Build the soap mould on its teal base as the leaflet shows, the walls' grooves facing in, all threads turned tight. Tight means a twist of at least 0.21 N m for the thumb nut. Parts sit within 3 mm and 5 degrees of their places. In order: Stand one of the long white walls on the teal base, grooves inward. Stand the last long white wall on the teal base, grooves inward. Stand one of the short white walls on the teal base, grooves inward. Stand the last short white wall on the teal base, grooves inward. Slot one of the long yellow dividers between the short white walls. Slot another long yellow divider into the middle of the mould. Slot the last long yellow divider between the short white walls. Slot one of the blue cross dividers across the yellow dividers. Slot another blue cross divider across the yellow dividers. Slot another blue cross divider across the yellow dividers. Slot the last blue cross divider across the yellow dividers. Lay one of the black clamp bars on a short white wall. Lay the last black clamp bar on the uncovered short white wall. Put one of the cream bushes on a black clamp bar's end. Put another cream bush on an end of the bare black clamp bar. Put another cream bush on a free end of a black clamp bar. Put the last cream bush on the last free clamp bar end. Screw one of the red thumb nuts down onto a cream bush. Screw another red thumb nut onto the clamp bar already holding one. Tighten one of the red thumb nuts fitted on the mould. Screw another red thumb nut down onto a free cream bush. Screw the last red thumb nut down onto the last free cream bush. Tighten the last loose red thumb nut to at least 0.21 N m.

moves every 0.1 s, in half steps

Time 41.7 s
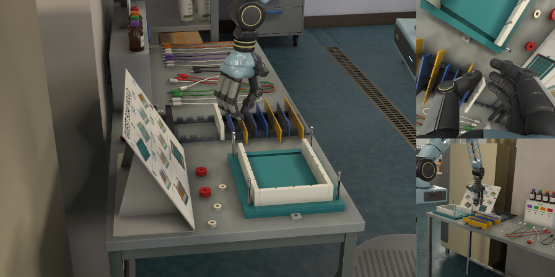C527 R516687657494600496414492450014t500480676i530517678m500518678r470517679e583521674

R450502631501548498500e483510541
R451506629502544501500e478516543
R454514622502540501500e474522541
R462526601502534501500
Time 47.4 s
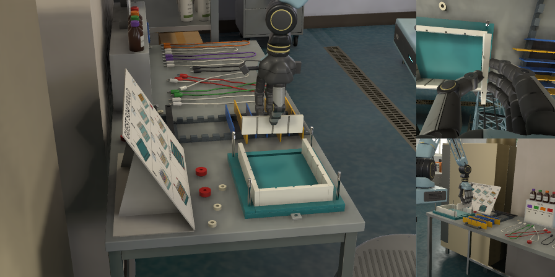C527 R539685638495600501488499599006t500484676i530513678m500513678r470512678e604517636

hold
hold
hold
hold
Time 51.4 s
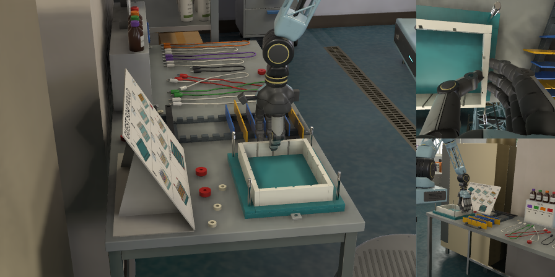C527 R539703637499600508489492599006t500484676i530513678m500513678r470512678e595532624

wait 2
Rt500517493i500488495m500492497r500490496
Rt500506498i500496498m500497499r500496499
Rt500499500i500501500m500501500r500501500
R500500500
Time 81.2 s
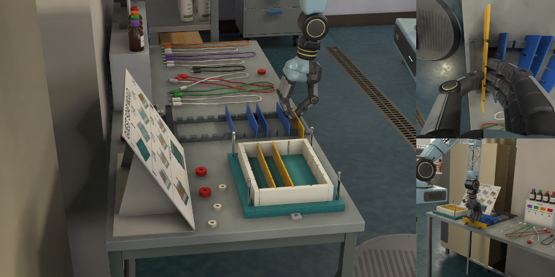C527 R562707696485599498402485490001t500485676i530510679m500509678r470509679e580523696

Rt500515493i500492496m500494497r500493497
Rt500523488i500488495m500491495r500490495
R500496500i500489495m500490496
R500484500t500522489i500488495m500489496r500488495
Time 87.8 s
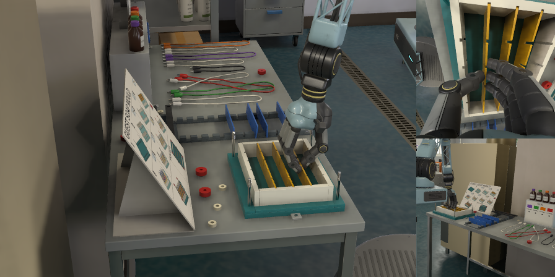C527 R554703606486599498402486490000t500488675i530509678m500509678r470509678e596525630

R500502500
hold
hold
R500500500t500516493i500492497m500492496r500491496
R500498500t500505498i500497499m500497499r500497499
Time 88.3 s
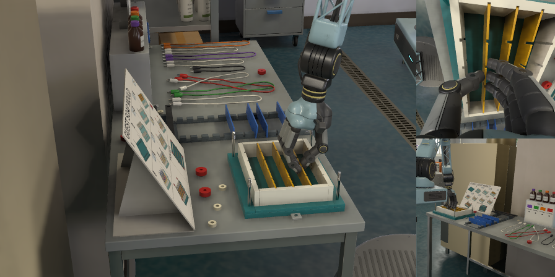C527 R554703606486599498402486490000t500487675i530509678m500509678r470509678e596526630

Rt500499500i500501500m500501500r500501500
R500498500
R500496500m500501500r500501500
Rt500500499i500501500m500501500r500501500
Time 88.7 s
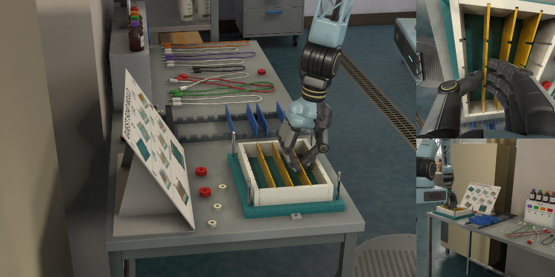C527 R554702606486599498402486490002t500485675i530510678m500511678r470511678e596525630

R501496503t500498500i500503500m500503500r500503500
R501494503t500493500i500509500m500507500r500508500
R500480500t500492501i500507500r500507500
R499460502t500495500m500505500
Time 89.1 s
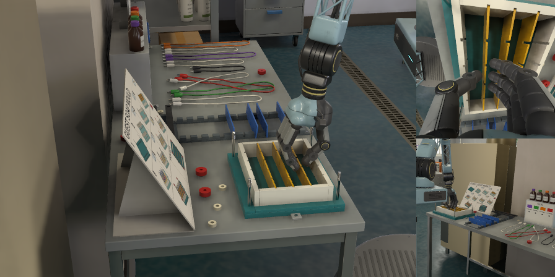C527 R554700606486599498402486490014t500479676i530518678m500517678r470518678e597524632

R495426511t500499500
R488406525
R476416546
R468446564
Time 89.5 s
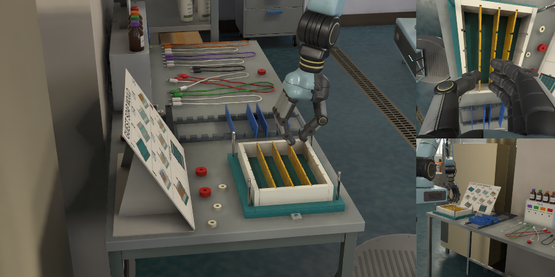C527 R551684613485599498402485490016t500479676i530518678m500518678r470519678e603513645

R470476559
R479492541
R491498520
hold
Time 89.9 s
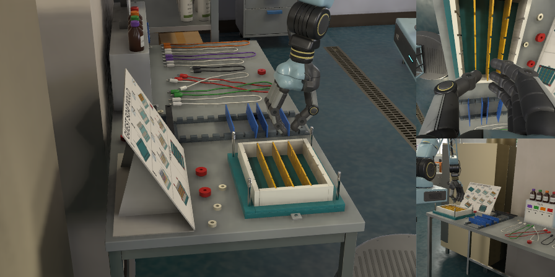C527 R547682620486599498402486490016t500479676i530518678m500518678r470519678e601511653

hold
hold
Rt500500501i500501500m500501500r500501500
Rt500490504i500516504m500511503r500515504
Rt500468508i500552505m500534507r500544506
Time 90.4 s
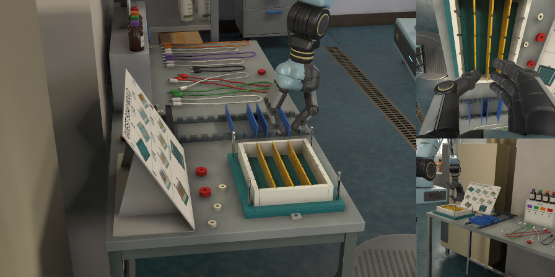C527 R547682620486599498402486490026t500475678i530527681m500524680r470527681e601511653

Rt500443504i500583492m500556504r500577495
Rt500439497i500583478m500558497r500582481
Rt500454493i500549481m500541493r500557478
Rt500476493i500520488r500528484
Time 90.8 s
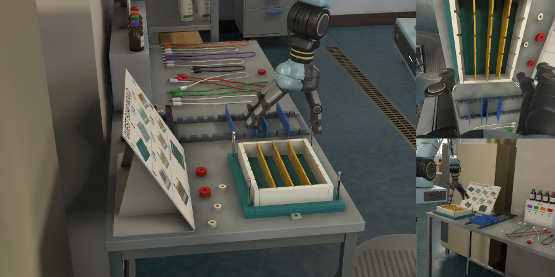C527 R547682620486599498402486490149t500414679i530613666m500586680r470612667e601511653

Rt500489495i500514489r500513490
Rt500495498r500510492
R498500504t500499499i500508493m500499500
R494500513t500504500m500495500
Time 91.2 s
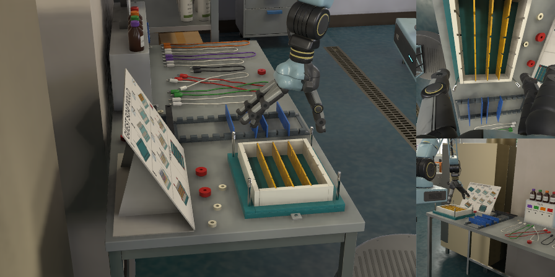C527 R547682620486599498402486490152t500409676i530624658m500589679r470624658e601511653

R485500528t500508500m500492500
R469500556t500510499m500491499
R455500583t500510499m500490499
R443500608t500509499m500490499e476502561
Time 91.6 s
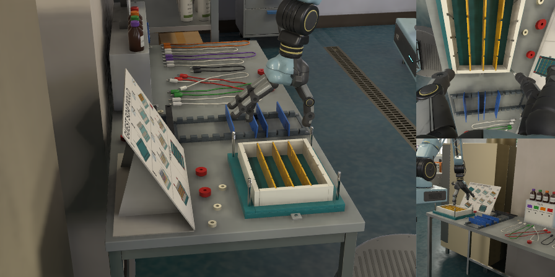C527 R540682632486599498402486490133t500420676i530624657m500576678r470624657e598511660

R437500621502500501500t500507500m500490500e478502556
R435500624501500503500t500506500m500490500e479504550
R434500626t500506500m500489500e477508549
R434506626t500507500m500488500e470514559
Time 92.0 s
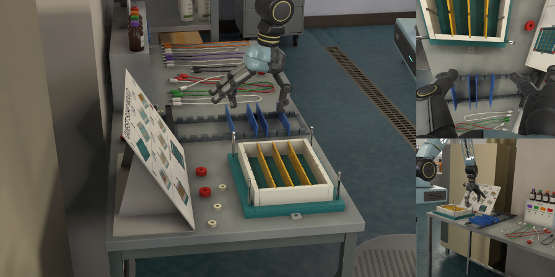C527 R527682657485599498402485490112t500428676i530624657m500564678r470624657e593512671

R435512620t500508499m500488500
R440526615t500508499m500489500
R443536608501498503500t500508500m500489500
R456550585t500508500m500489500
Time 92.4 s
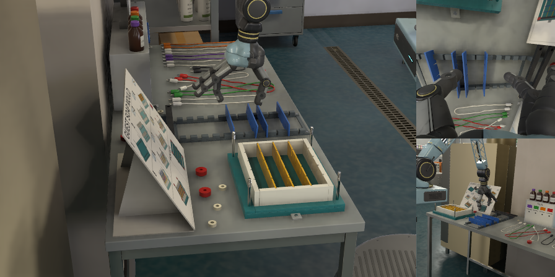C527 R516688680485599498402485489090t500436676i530624657m500550678r470624657e585518686

R468558558t500509500m500488500
R484552530t500510500m500488500
R492538512t500510500m500488500
R499518502t500510500m500488500
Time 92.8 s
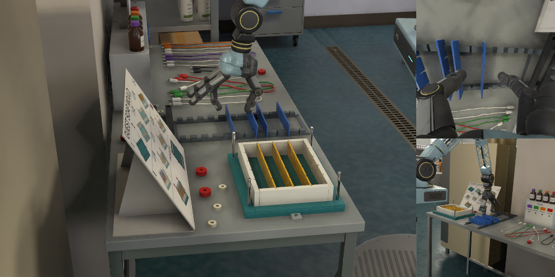C527 R513697686485599498402485489066t500447676i530624657m500536678r470624657e577526692

Rt500510500m500488500
Rt500511500m500488500
R502500501t500512500m500489500
Rt500512500m500489500
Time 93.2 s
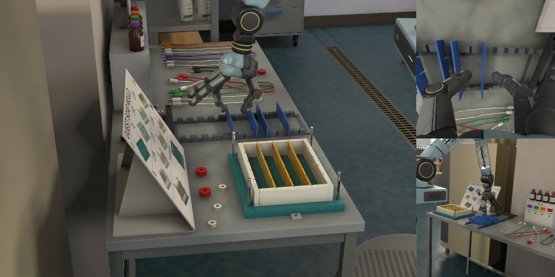C527 R513698685484599498402484489040t500459676i530624657m500522678r470624657e576526691

Rt500512500m500495500
Rt500512500m500495500
Rt500512500m500496500
Rt500512500
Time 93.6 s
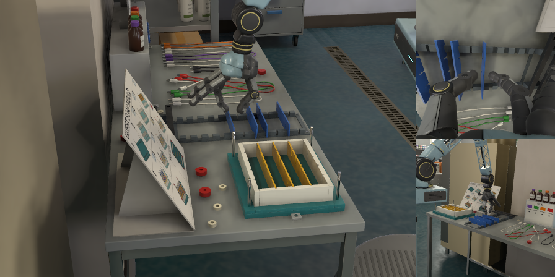C527 R513698685484599498402484489020t500472676i530624657m500516678r470624657e576526691

Rt500512500
Rt500503499i500499501m500494498
Rt500508496i500495504m500484493r500497503
R500502500t500502500i500501500m500501500r500500499
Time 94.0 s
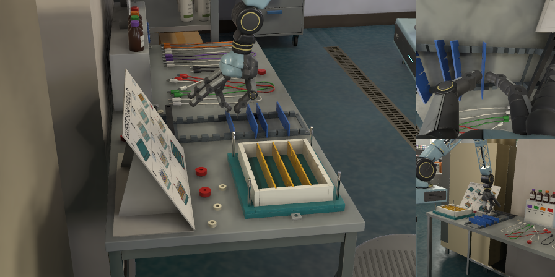C527 R513698685484599498402484489001t500481674i530622659m500506674r470623658e576526691

R498506499t500502500i500501500m500501501r500500499
R498508499t500505499i500497503m500497499r500497502
R500510500t500500501i500500499m500505502r500502499
R500508500i500501499m500503501
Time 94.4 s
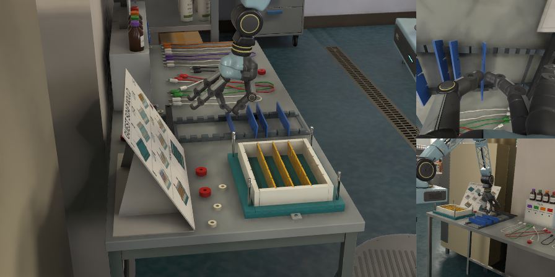C527 R513699685484599498402484489002t500484675i530620661m500509676r470624658e575527691

R500508500500502500500t500499502m500507503
R498510499
R500510500t500501500i500504496
R500514500
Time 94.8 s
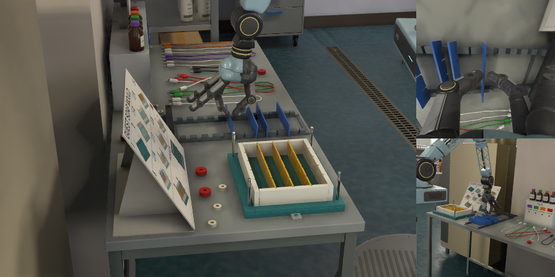C527 R512701685484599499402484490007t500483676i530622659m500514678r470625657e574529691

R500520500m500501500
R501526498i500504496
R500522500i500503497
R500514500
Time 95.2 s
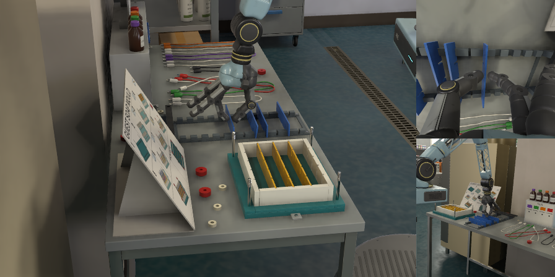C527 R512706685484599499402484490008t500483676i530621660m500514678r470625657e571532690

R499508502
R500506500
Ri500503497
hold
hold
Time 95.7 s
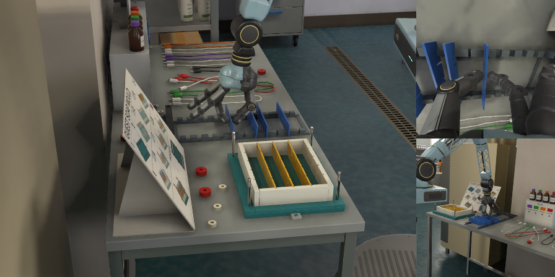C527 R512707685484599499402484490008t500483676i530619662m500514678r470625657e570533690

Rt500503500i500505495m500496500
Rt500505500i500505495m500495500
Rm500495500
Rt500505500m500495500
R500492500t500504498i500505496m500492496
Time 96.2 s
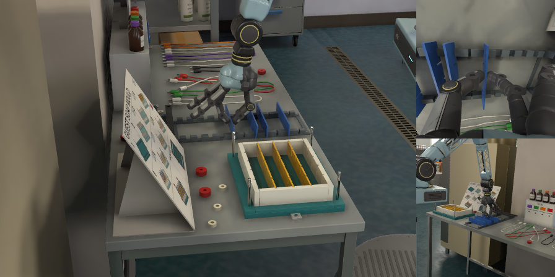C527 R512707685484599499402484490001t500487676i530619662m500511679r470625657e570533690

R500482500t500512494i500502498m500479489r500496503
R502460496t500520489i500498502m500468481r500493506
R505438489t500522488i500493505m500467480r500490508
R511418472500490500500i500493505m500466480r500493506
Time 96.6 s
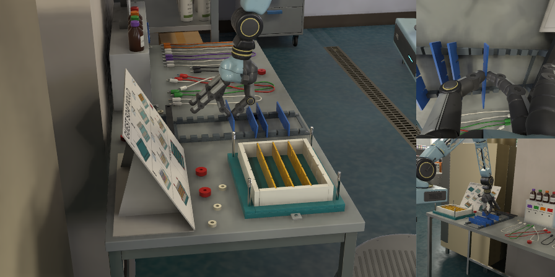C527 R513700685484599499402484490000t500488675i530617664m500509677r470615665e575527690

R521408450500474500500t500521489i500493505r500495504
R531414428500458500500i500492505r500497502
R539430408501448498500i500492505
R544450392503442499500i500493504r500497502
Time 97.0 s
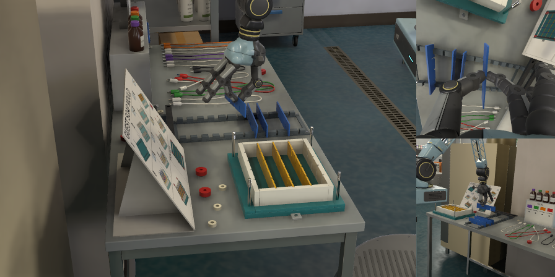C527 R518683671484599495407484466000t500488675i530607670m500509677r470609669e587516689

R546468382503440499500i500493504r500497502
R550482378502440501500
R550492380500442500500i500495503
R550500378500442500500
